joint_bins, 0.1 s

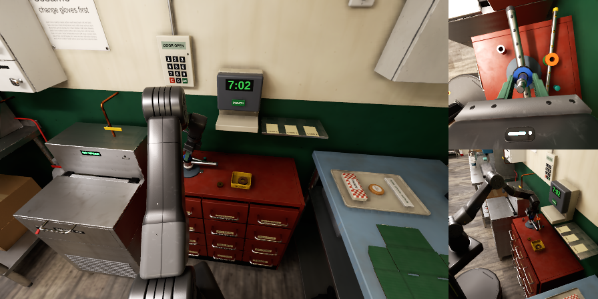R joints 25 60 55 22 60 99, 667 -277 109, 24 24 -94, 72 -70 1, 38. Torso joints 482. Base. Camera -95 -45 756, 68 -40 -62, -51 -86 0

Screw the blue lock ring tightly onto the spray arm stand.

125 123 140 121 109 172 65 128 128 128 128
